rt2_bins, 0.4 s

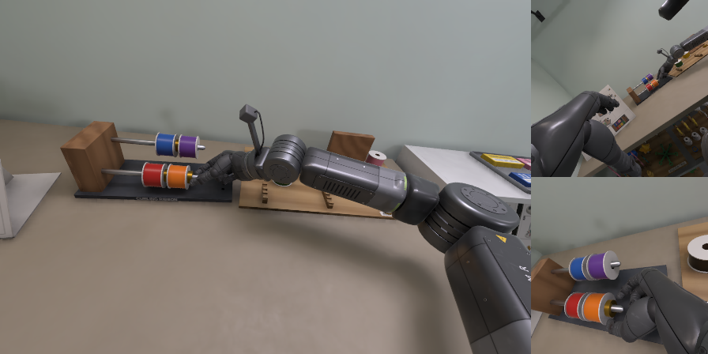R 673 -94 846, 14 86 -49, 92 -30 -25, 23, tips 14 19 124, 15 71 126, 7 43 68, -10 41 60, -22 41 55. L 200 331 1066, 45 -21 -87, -79 37 -50, 96, tips 15 12 123, 21 -106 124, 4 -106 125, -13 -107 122, -28 -104 102. Base. Head -24 20. Camera 241 -37 1171, 71 -39 -59, -39 -91 13

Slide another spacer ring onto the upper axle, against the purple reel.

0 114 80 145 115 134 123 116 128 117 128 128 140 128 128 128 132 128 128 131 128 127 132 128 128 128 128 128 128 0 128 128 128 128 128 128 128 128 128 128 128 128 128 128 128 128 128 128 128 128
